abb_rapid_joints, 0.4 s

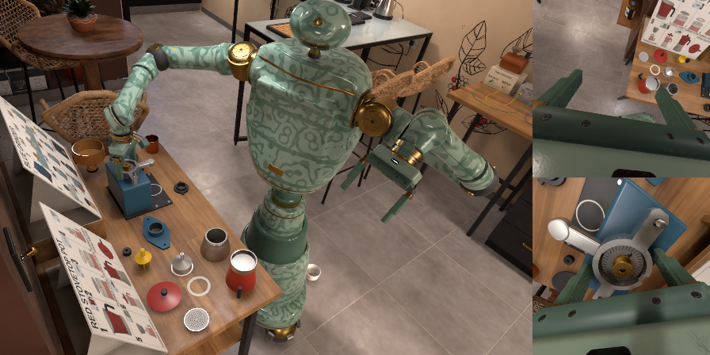R joints 64 72 -80 97 105 -88 116, 410 -439 149, -1 0 -100, 91 42 -1, 93. L joints 9 79 31 136 123 -103 -119, 378 342 464, 62 -22 -75, -29 -96 4, 110. Torso joints 419. Base. Camera 1052 425 1005, -69 -35 -63, -54 83 14
T_ROB_R: MoveAbsJ [64.4,72.4,-79.8,97.0,105.1,-88.2,116.1], vmax, fine, tool0;
T_ROB_R: g_MoveTo 92.6;
T_ROB_L: MoveAbsJ [9.2,79.0,30.5,136.0,123.0,-103.3,-119.4], vmax, fine, tool0;
T_ROB_L: g_MoveTo 110.0;
Set_torso [418.9];
Set_base [0.0,0.0,0.0];

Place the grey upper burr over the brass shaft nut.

T_ROB_R: MoveAbsJ [66.7,72.7,-82.0,97.3,105.8,-88.0,116.1], vmax, fine, tool0;
T_ROB_L: MoveAbsJ [9.3,79.1,30.6,135.9,123.2,-103.3,-119.4], vmax, fine, tool0;
Set_torso [417.9];
